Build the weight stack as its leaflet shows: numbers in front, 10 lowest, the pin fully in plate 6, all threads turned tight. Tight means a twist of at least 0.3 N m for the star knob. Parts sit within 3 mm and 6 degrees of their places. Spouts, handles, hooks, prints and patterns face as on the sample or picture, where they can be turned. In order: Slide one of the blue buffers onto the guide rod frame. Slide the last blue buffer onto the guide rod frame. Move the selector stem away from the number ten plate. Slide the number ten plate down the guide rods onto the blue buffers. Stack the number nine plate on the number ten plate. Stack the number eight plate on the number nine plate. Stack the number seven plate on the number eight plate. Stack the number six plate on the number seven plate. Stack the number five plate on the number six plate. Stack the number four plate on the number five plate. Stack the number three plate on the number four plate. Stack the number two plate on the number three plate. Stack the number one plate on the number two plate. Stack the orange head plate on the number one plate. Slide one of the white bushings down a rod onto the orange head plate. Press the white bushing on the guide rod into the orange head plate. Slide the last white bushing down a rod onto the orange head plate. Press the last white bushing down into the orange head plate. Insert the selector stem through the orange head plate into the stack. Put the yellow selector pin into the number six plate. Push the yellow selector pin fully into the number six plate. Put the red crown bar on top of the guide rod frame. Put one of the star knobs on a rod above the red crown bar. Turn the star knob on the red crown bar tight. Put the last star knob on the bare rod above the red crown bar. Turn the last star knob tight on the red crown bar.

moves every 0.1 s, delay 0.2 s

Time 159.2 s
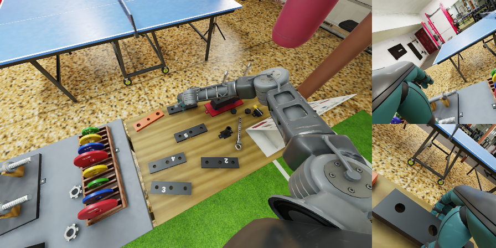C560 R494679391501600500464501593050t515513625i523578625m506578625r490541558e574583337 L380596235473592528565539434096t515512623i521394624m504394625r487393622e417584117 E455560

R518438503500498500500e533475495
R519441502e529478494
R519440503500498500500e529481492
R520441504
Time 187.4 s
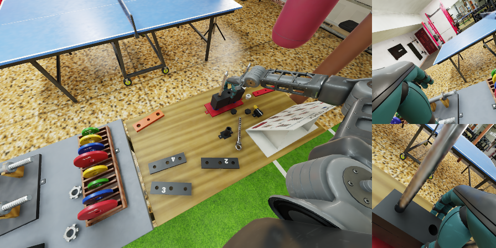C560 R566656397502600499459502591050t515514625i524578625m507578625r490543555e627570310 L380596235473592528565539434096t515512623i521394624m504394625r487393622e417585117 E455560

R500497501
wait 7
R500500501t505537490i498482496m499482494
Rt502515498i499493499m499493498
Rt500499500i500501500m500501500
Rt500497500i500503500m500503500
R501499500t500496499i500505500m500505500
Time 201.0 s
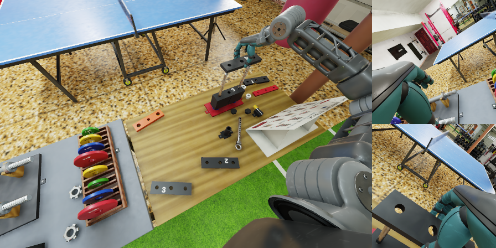C560 R566602397500600500458500591049t515513624i524578626m505578626r490543556e631570305 L380595235473592528565539434096t515512623i521394624m504394625r487393622e417584117 E455560

R500502501
R499502501
R500502502
R500502502500500499500
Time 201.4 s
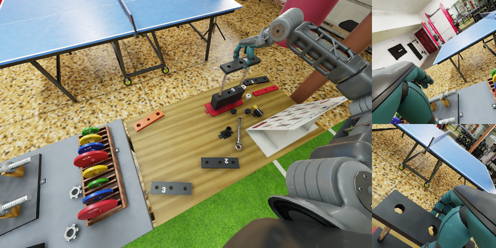C560 R566604397500600499457501590049t515513624i524578626m505578626r490543556e631570305 L380595235473592528565539434096t515512623i521394624m504394625r487393622e417584117 E455560

R500502502
R500502501t503545485m500478492
R500502501499500500500
R500502501
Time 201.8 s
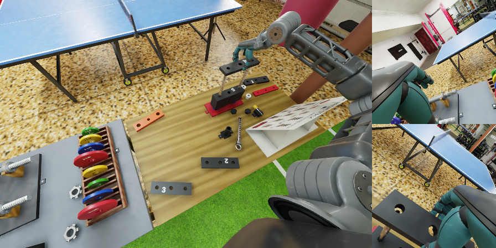C560 R566606397501600499457501590049t515513624i524578626m505578626r490543556e631570305 L380595235473592528565539434096t515512623i521394624m504394625r487393622e417584117 E455560

R499502502500500500500
R500502502
R500502501
R501501501
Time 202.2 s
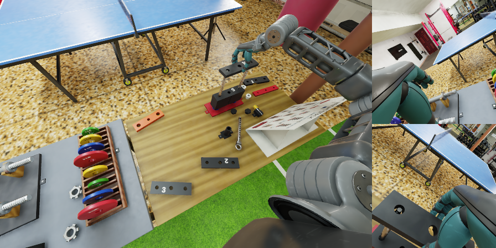C560 R566609397501600498457502590049t514513624i524578626m506578626r490543556e631570305 L380595235473592528565539434096t515512623i521394624m504394625r487393622e417584117 E455560

R500501501
R500502501
hold
hold
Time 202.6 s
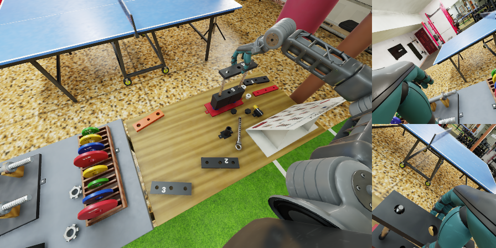C560 R566611397501600498457502590049t513513624i524578626m506578626r490543556e631570305 L380595235473592528565539434096t515512623i521394624m504394625r487393622e417584117 E455560

R500497501
hold
hold
R500505501t505545485
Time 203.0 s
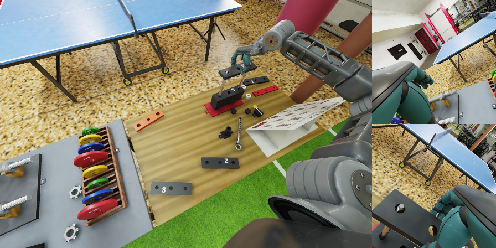C560 R566612397501600498457502590049t514513624i524578626m506578626r490543556e631570305 L380595235473592528565539434096t515512623i521394624m504394625r487393622e417584117 E455560

R500517501
R500532501e500504499
R500542501
R500550501
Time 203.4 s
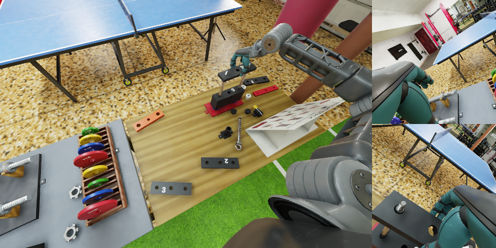C560 R566615397501600498457502590049t514513624i524578626m506578626r490543556e631570304 L380595235473592528565539434096t515512623i521394624m504394625r487393622e417584117 E455560

R500552501
R500546501
R500538501
R500526501
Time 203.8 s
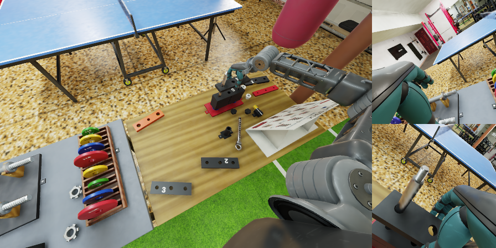C560 R566637397501600498457502590050t515513624i524578626m506578626r490543556e630571306 L380596235473592528565539434096t515512623i521394624m504394625r487393622e417585117 E455560

R500516501
R500508501
R500505501
R500502501
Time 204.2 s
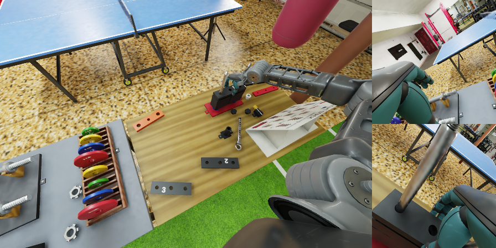C560 R566650397501600498457502590050t515513624i524578626m506578626r490543556e628570309 L380596235473592528565539434096t515512623i521394624m504394625r487393622e417585117 E455560

hold
hold
R500497500500500500500
hold
hold
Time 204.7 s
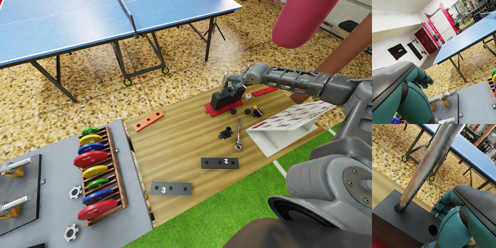C560 R566652397501600499457502590049t515513624i524578626m506578625r490543556e627570309 L380596235473592528565539434096t515512623i521394624m504394625r487393622e417585117 E455560

hold
R500497501
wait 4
R500500501t502526495i498487498m500487497
Rt500503500i500499500m500499500
Rt500498500i500502500m500502500
Rt500497500i500504500m500504500
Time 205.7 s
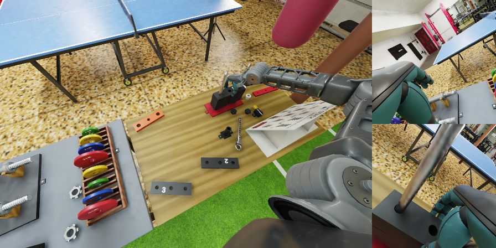C560 R566652397501600499457501590050t515513624i524578626m506578625r490543556e628570309 L380596235473592528565539434096t515512623i521394624m504394625r487393622e417585117 E455560

Rt500492499i500509500m500509500r500499502
Rt500494500r500499505
Rt500498500i500503500m500503500r500498508
Rt500503500r500498506
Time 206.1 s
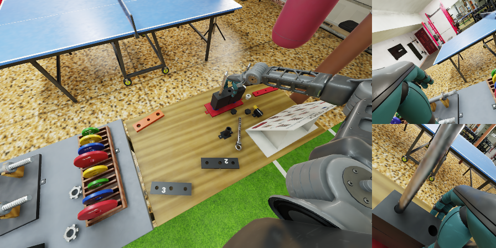C560 R566652397501600499457501590057t515509625i523581626m506581626r490543556e628570309 L380596235473592528565539434096t515512623i521394624m504394625r487393622e417585117 E455560

Ri500498500m500498500r500499505
hold
Rr500500502
Rt500501500
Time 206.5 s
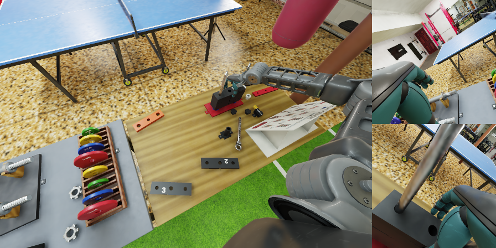C560 R566652397501600499457501590064t515507624i523586626m506586626r490540563e628570309 L380596235473592528565539434096t515512623i521394624m504394625r487393622e417585117 E455560

R500495500t500496500i500505499m500505499
R500485500
R500472500500498500500t500493500i500507500m500507500
R500458501500494500500
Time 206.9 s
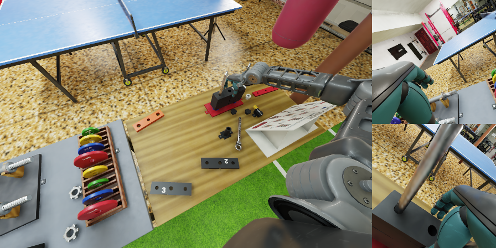C560 R566651397501600499457502590066t515506624i524588625m506588625r490540566e628570309 L380596235473592528565539434096t515512623i521394624m504394625r487393622e417585117 E455560

R500448501500490500500
R500443501500485500500
R500444499500482500500e502503497
R499445499500480500500e499504501
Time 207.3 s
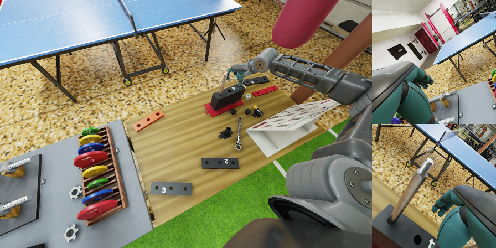C560 R566636398501600499451501587077t515501624i524593626m506593626r490540566e630570306 L380596235473592528565539434096t515512623i521394624m504394625r487393622e417585117 E455560

R497448496500480500500
R494454491500480500500
R490462484500480500500
R486469478500480500500
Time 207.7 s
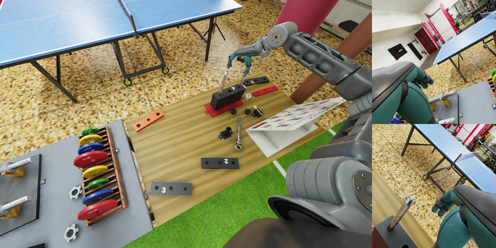C560 R565611396501600500427501568077t515501624i524593626m506593626r490540566e631571305 L380596235473592528565539434096t515512623i521394624m504394625r487393622e417585117 E455560

R481477472499480500500
R478484466499480500500
R474492460500480500500
R472498455500480500500e504505494
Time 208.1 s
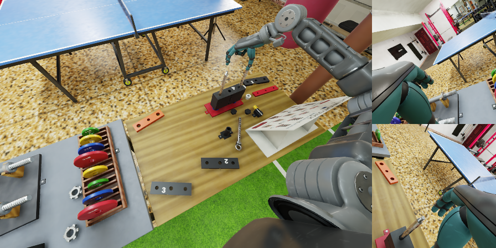C560 R559600387501600500411501545077t515501624i524593626m506593626r490540566e630570306 L380596235473592528565539434096t515512623i521394624m504394625r487393622e417585117 E455560

R470503453499480500500e502505497
R470506454499480500500
R471511455499481500500
R472515456499481501500
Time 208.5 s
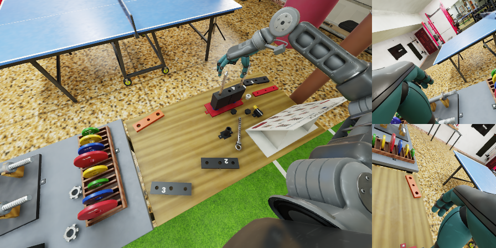C560 R549599371501600500402501522077t515501624i524593626m506593626r490540566e631571305 L380596235473592528565539434096t515512623i521394624m504394625r487393622e417585117 E455560

R472518456499480501500
R473521458500480500500
R473525459500480500500
R474528459500480501500
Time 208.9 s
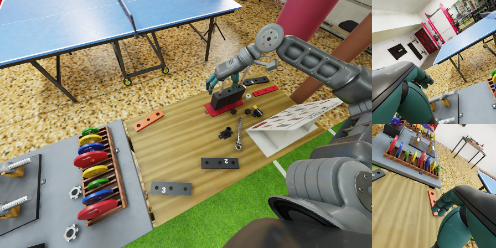C560 R537604353501600500400501494077t515501624i524593626m506593626r490540566e631571305 L380596235473592528565539434096t515512623i521394624m504394625r487393622e417585117 E455560

R474530459499480501500
R474531460499480500500
R474531460500480500500
R474530460500480500500
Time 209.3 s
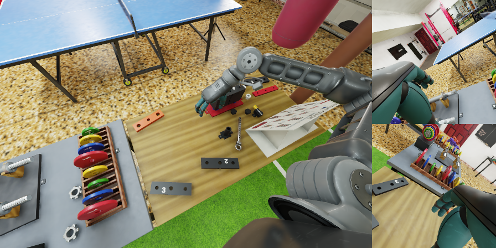C560 R525617334501600500407501463077t515501624i524593626m506593626r490540566e628569309 L380596235473592528565539434096t515512623i521394624m504394625r487393622e417585117 E455560

R475530460500480500500
R475531460500480500500
R474530460500481501500
R474530460499481501500e459498529
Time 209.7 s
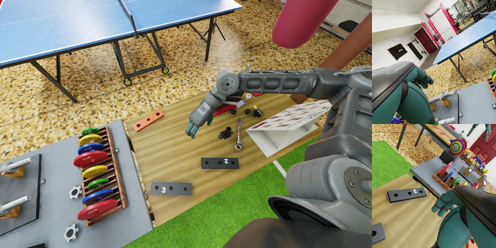C560 R514629318501600501421501438077t515501624i524593626m506593626r490540566e619568318 L380596235473592528565539434096t515512623i521394624m504394625r487393622e417584117 E455560

R474530460499480501500e451497529
R474530461500480500500
R474531460500480500500
R474530459500480501500
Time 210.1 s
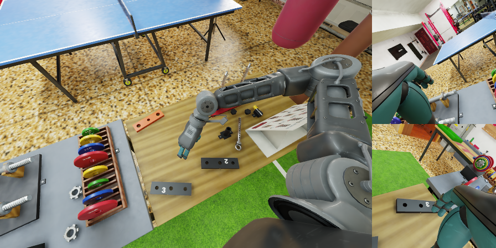C560 R505641303500600500439500421077t515501624i524593626m506593626r490540566e603567329 L380596235473592528565539434096t515512623i521394624m504394625r487393622e417585117 E455560

R474530460500480501500
R474530460500481500500e435514508
R475530461500481500500e437516503
R475529462500481501500e439518497
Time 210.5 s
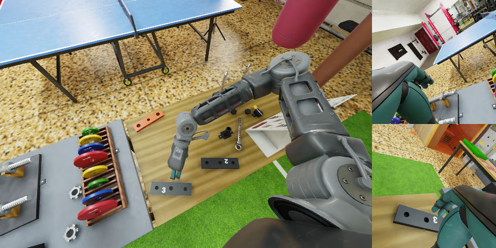C560 R493654285500600500467500406077t515501624i524593626m506593626r490540566e578571337 L380596235473592528565539434096t515512623i521394624m504394625r487393622e417584117 E455560

R479525466500483501500e448519493
R483519474500487500500e460515492
R490513484500492500500e476510494
R496506493
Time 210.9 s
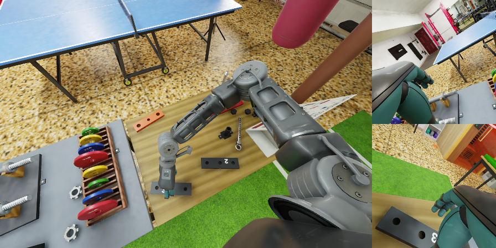C560 R484665272500600500489500401077t515501624i524593626m506593626r490540566e553578337 L380596235473592528565539434096t515512623i521394624m504394625r487393622e417584117 E455560

hold
hold
R500499500
R499505500t500504501m500499500
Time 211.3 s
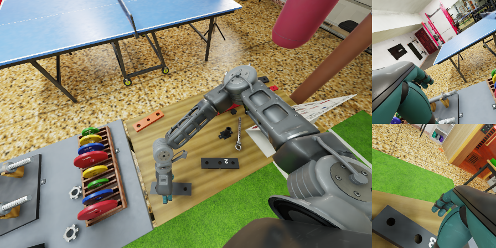C560 R482668267500600500496500400077t515501624i524593626m506593626r490540566e547581335 L380596235473592528565539434096t515512623i521394624m504394625r487393622e417585117 E455560

R500517500t501514500i500495500m500494499r500500499
R500527500t500504500i500496500m500496500r500500501
R500529500t500501500i500499500m500498500r500500501
R500526500t500495500i500499500r500500501e494513495
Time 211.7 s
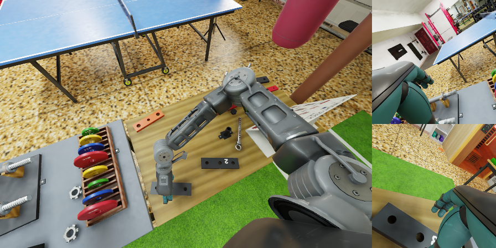C560 R482672267500600500496500400066t515509625i524590626m506589625r490540565e546582335 L380596235473592528565539434096t515512623i521394624m504394625r487393622e417585117 E455560

R500522500t500497500e495510496
R500517500e497508497
R500510500e499505498
hold
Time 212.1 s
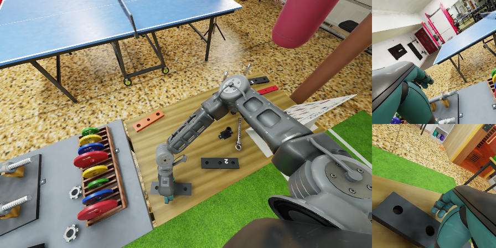C560 R481682267500600500496500400069t515505625i524589626m506589625r490540566e544588333 L380596235473592528565539434096t515512623i521394624m504394625r487393622e417585117 E455560

R500501500
Rt500504500i500496500m500495500
hold
Ri500496500m500495500
Rt500504500i500496500m500495500
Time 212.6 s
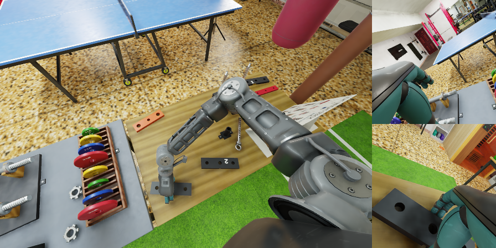C560 R481684267500600500496500400068t515505625i524588626m506588625r490540566e544590332 L380596235473592528565539434096t515512623i521394624m504394625r487393622e417585117 E455560

Ri500496500m500495500
Rt500504500i500496500m500495500
Rt500504500i500495500m500495500
R500500501t500504500i500495500m500501500
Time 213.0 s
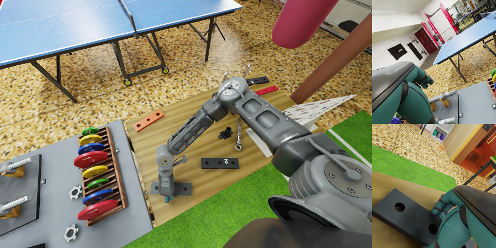C560 R481684267500600500496500400057t515510625i523582626m506582625r490540566e544590332 L380596235473592528565539434096t515512623i521394624m504394625r487393622e417585117 E455560

Rt500505499i500497499m500497499r500500499
Rt501523496i499490498m500489497r500500497
Rt503537490i498481496m500480494
Rt504542487i498478496m499478493r500500497
Rt504543486i498476495m499476493r500500497
Ri498475495r500500497
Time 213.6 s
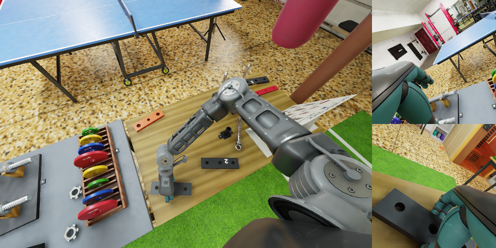C560 R482684267500600500496500400051t515514624i524580625m506580625r490540565e544590332 L380596235473592528565539434096t515512623i521394624m504394625r487393622e417585117 E455560

Rr500500497
Ri498476495r500500497
hold
R500498501r500501498
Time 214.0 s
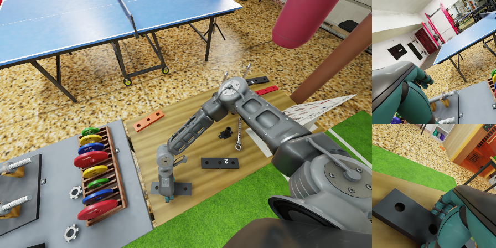C560 R482684267500600500496500400049t515515624i523579625m506579625r490540560e544590332 L380596235473592528565539434096t515512623i521394624m504394625r487393622e417585117 E455560

R500489501
R501476502
R504460508r500501498e515477510
R509447518e526469513
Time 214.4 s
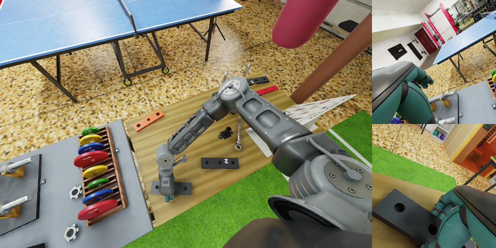C560 R482683268500600500496500400050t515514625i523579625m506579625r490541558e544589333 L380596235473592528565539434096t515512623i521394624m504394625r487393622e417585117 E455560

R517449529e536471512
R524457537i499477495r500501499e543475509
R527465541e548479506
R527466542e547482502
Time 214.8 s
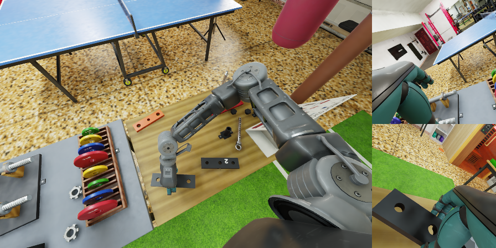C560 R487664276500600500496500400050t515514625i523579625m506579625r490542556e554579337 L380596235473592528565539434096t515512623i521394624m504394625r487393622e417585117 E455560

R526467543e547483499
R527467543e545484496
R527467543e542486494
R527468543e539490491
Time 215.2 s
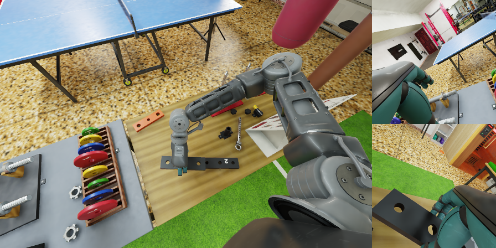C560 R498652293499600500496500400050t515514625i524579625m506579625r490543555e573572338 L380596235473592528565539434096t515512623i521394624m504394625r487393622e417585117 E455560

R527467543e536491491
R527467543e532491490
R526468543e528493489
R527467543500501499500e525494489
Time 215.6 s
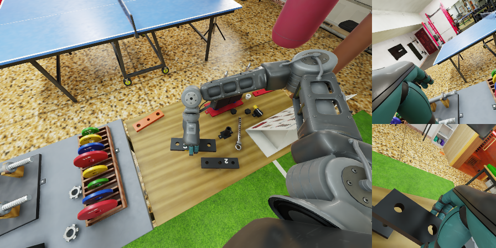C560 R509639310500600500496500400050t515514625i524579625m506579625r490543555e590567335 L380595235473592528565539434096t515512623i521394624m504394625r487393622e417585117 E455560

R527467544e521495490
R527467544e519496491
R526467544e514497493
R526466543e510496494
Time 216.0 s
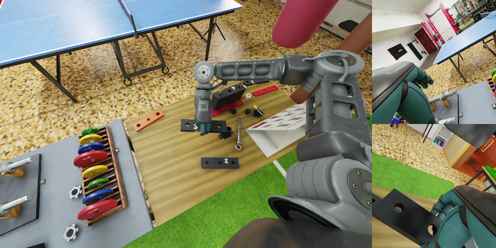C560 R521627327500600500495500400050t515514625i524579625m506579625r490543555e601565330 L380595235473592528565539434096t515512623i521394624m504394625r487393622e417585117 E455560

R527467543e507496496
R527467543e504497498
R527467544e501496499
R526467544500502500500e497493501
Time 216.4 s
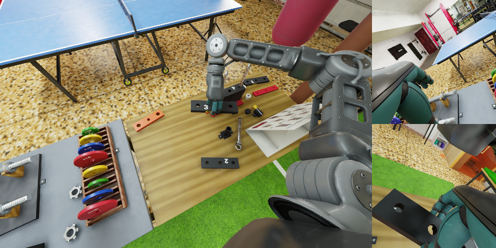C560 R532615344500600499495499400050t515514625i524579625m506579625r490543555e606564327 L380596235473592528565539434096t515512623i521394624m504394625r487393622e417585117 E455560

R527467544501505500500
R527468544501508499500
R525473540501512499500e495492502
R520478534500517500500e497489500
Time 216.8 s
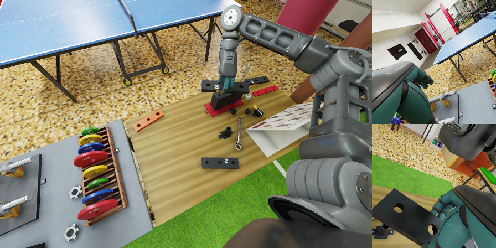C560 R543603362499600499491499400050t515514625i524579625m506579625r490543555e606562327 L380596235473592528565539434096t515512623i521394624m504394625r487393622e417585117 E455560

R514485524500520500500
R509491516501521499500
R506495510501520499500
R504496508501520500500
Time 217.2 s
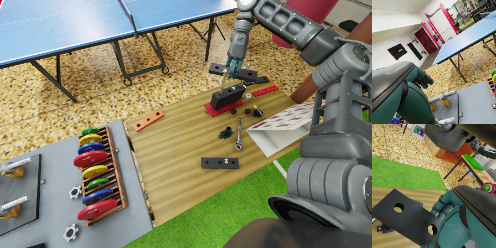C560 R551596374499600499467499406050t515514625i524579625m506579625r490543555e605559328 L380595235473592528565539434096t515512623i521394624m504394625r487393622e417585117 E455560

R504496508500520500500
R504496508500521500500
R505496508500521500500
R505496508500520500500
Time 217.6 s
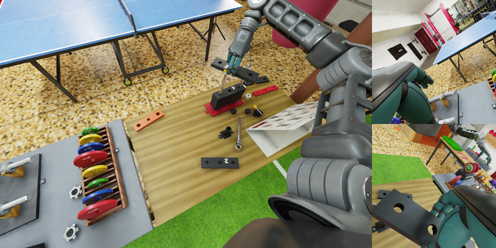C560 R553596376500600500445500417050t515514625i524579625m506579625r490543555e609560326 L380595235473592528565539434096t515512623i521394624m504394625r487393622e417584117 E455560

R505496508500520500500
R504496508501520500500
R504496508501520500500
R504496508500520500500
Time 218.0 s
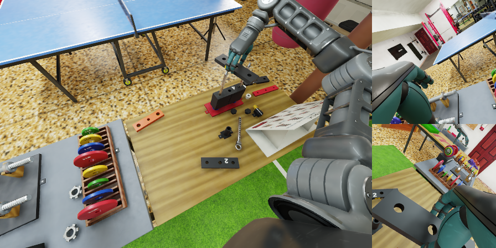C560 R555596380500600499421500439050t516514625i524579625m506579625r490543555e613563323 L380595235473592528565539434096t515512623i521394624m504394625r487393622e417584117 E455560

R505496508500520500500
R505496508500520500500
R505496507500520501500
R505496507500521500500
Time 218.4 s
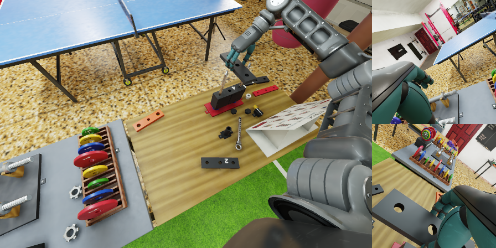C560 R557596383500600500407500464050t515514625i524579625m506579625r490543555e618565319 L380595235473592528565539434096t515512623i521394624m504394625r487393622e417584117 E455560

R505496507500520500500
R504496508501520500500
R504496509501520500500
R504496508500520500500
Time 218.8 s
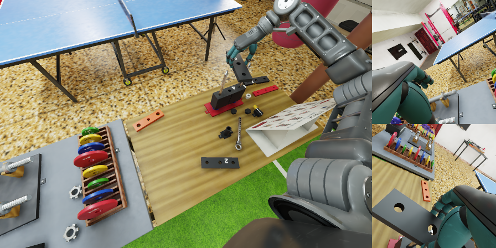C560 R558596385500600499401500488049t516514625i524579625m506579625r490543555e622568315 L380595235473592528565539434096t515512623i521394624m504394625r487393622e417584117 E455560

R505496508500520500500e506507492
R505496508500520500500e507508491
R504496508500520500500e506507492
R505496508500521500500
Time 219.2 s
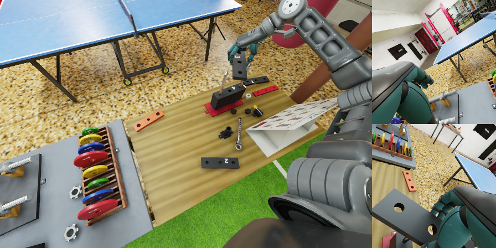C560 R561597388500600500402500520050t515514625i524579625m506579625r490543555e626570311 L380596235473592528565539434096t515512623i521394624m504394625r487393622e417585117 E455560

R505495508500521500500
R505495507500520500500
R504496508501520500500
R504496508501520500500
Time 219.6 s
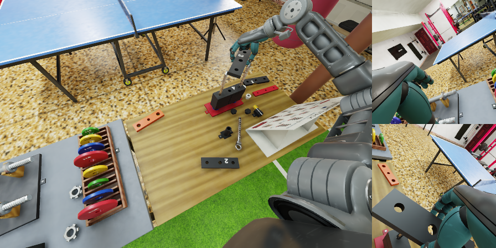C560 R563596391500600499412500548050t515514625i524579625m506579625r490543555e628573308 L380596235473592528565539434096t515512623i521394624m504394625r487393622e417585117 E455560

R505496508500520500500
R505496508500520500500
R504496508500520500500
R504496508500520500500
